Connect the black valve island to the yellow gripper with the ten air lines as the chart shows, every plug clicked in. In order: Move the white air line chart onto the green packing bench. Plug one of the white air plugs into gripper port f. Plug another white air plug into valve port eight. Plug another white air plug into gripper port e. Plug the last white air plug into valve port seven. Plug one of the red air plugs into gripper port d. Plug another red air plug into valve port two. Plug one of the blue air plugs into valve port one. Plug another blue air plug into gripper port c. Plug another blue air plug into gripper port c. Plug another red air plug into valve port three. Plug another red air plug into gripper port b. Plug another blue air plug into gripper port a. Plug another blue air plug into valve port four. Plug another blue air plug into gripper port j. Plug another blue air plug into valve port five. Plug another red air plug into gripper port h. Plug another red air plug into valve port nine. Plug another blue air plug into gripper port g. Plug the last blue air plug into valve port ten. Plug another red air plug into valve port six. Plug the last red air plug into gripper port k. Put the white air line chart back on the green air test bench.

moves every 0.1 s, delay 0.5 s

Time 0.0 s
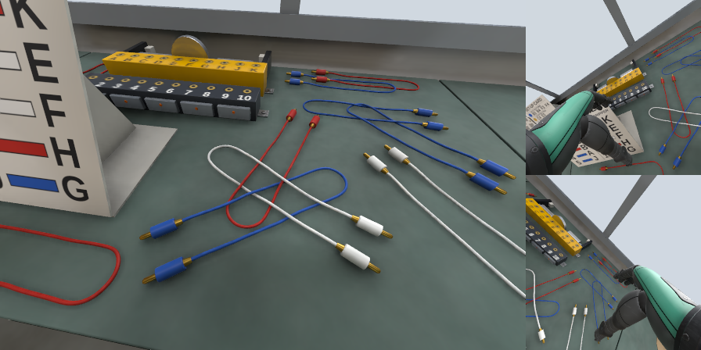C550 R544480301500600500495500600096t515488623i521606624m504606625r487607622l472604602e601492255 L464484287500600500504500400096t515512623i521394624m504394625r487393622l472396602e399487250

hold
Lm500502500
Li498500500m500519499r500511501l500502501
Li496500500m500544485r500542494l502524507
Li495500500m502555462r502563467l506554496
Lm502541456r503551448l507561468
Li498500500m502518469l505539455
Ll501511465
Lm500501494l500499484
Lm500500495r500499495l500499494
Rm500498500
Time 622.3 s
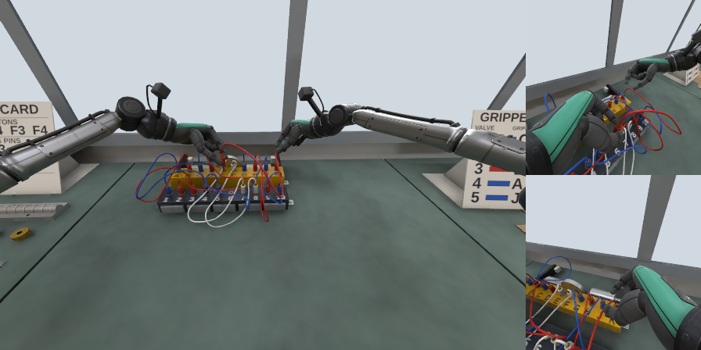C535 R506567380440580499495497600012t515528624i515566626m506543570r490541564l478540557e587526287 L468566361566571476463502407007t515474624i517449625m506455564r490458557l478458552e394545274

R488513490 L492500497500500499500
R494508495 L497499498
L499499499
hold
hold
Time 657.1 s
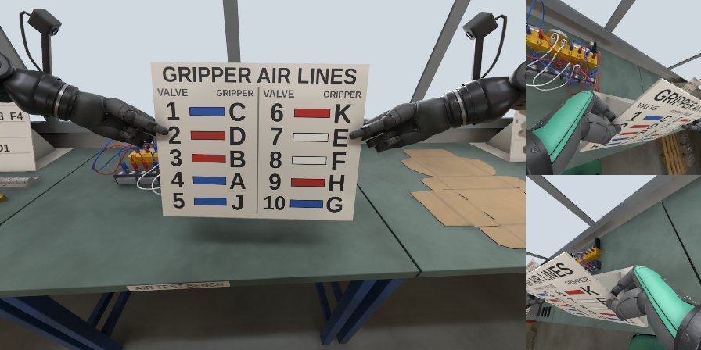C535 R541538335407532483501551586000t515540624i517551625m506545563r490543556l478542551e622532247 L449539339592532479498450414000t515461624i517449625m506455563r490457556l478459551e376534250

L500499500 B499566501
B499565501
B499564500
B499561500
B499558501
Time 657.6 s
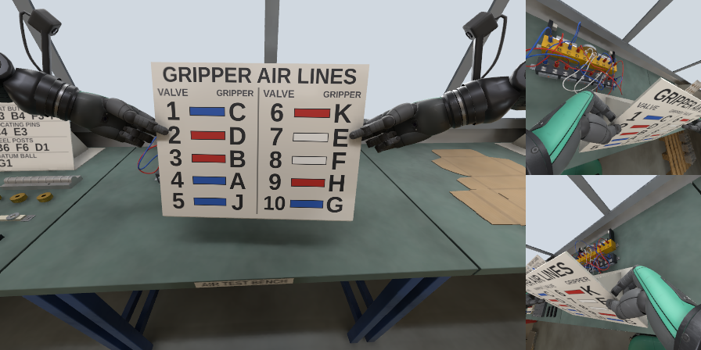C535 R541538335407532483502551586000t515540624i517551625m506545563r490543556l478542551e622532247 L449539339592532479498450414000t515461624i517449625m506455563r490457556l478459551e376534250

B500555501
B500551500
B499547500
B499542500
B500537500
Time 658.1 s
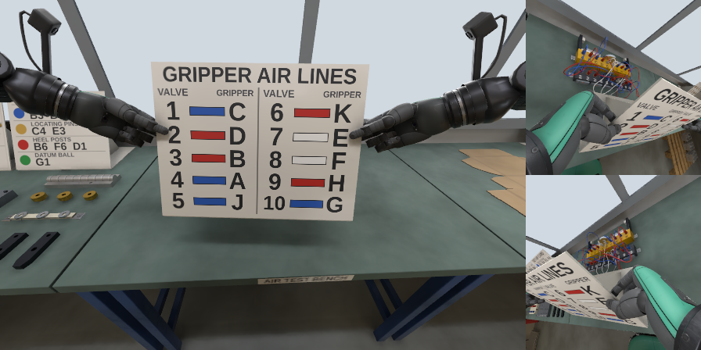C535 R541538335407532483502551586000t515540624i517551625m506545563r490543556l478542551e622532247 L449539339592532479498449414000t515461624i517449625m506455563r490457556l478459551e376534250

B500532500
B500527500
B500521501
B500515501
B499509500
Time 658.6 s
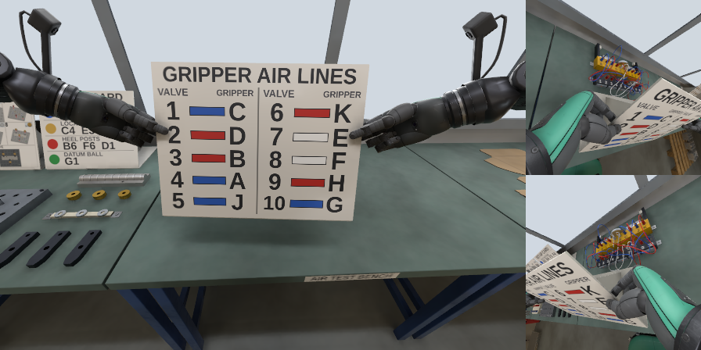C535 R541538335407532483502551586000t515540624i517551625m506545563r490543556l478542551e622532247 L449538339592532479498450414000t515461624i517449625m506455563r490457556l478459551e376534250

hold
hold
hold
hold
hold
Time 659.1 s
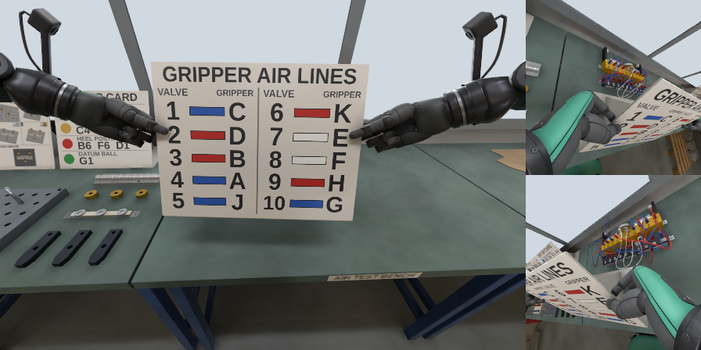C535 R541538335407532483502551586000t515540624i517551625m506545563r490543556l478542551e622532247 L449539339592532479498449414000t515461624i517449625m506455563r490457556l478459551e376534250

hold
hold
R500512503 L500512503
R498525507 L498525507
R497536510 L497536510
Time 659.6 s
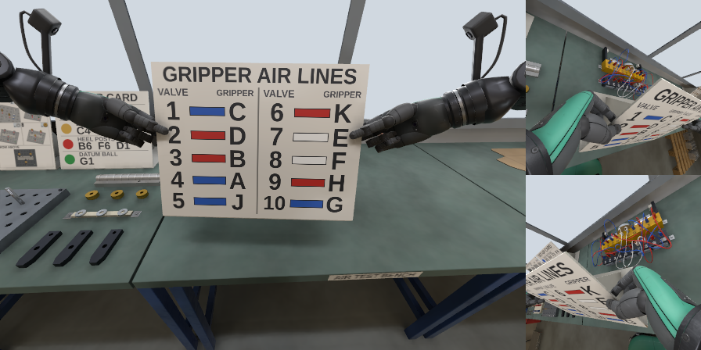C535 R541538335407532483501551586000t515540624i517551625m506545563r490543556l478542551e622532247 L449539339592532479498449414000t515461624i517449625m506455563r490457556l478459551e376534250

R497539511 L496539511
R497538509 L497539509
R498534507 L498534507
R499528504 L498527505
R499522503 L499522503
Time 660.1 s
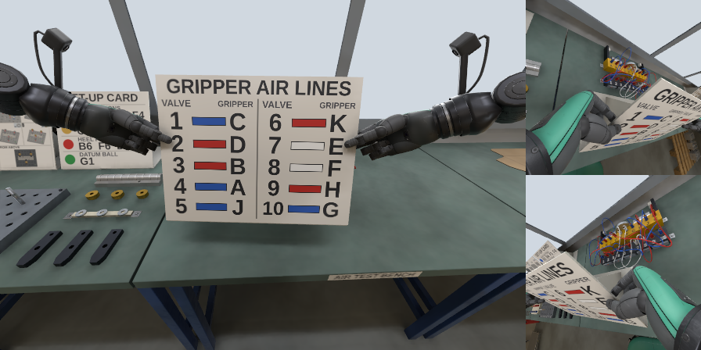C535 R540547338407532483501551586000t515540624i517551625m506545563r490543556l478542551e621533248 L448548342592532479498450414000t515461624i517449625m506455563r490457556l478459551e376537251

R500516503 L499516503e501501502
R500511502 L499511503
R500507504 L500506504
R500504506 L500505505
R500503506 L499503506
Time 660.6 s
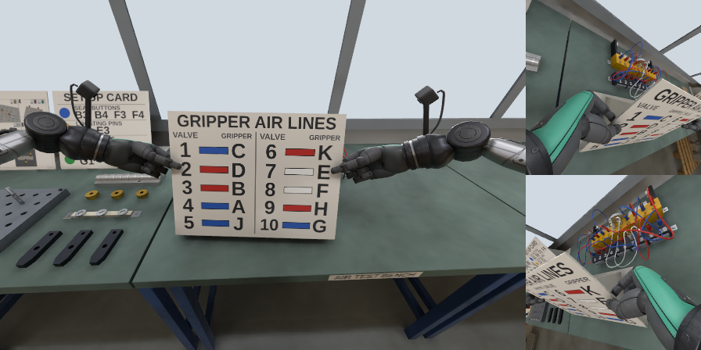C535 R539564341407532483501551586000t515540624i517551625m506545563r490543556l478542551e620537251 L447565345592532478497449414000t515461624i517450625m506455563r490457556l478459551e377542252

R500503505 L499503505
L500501503
L500500501
hold
hold
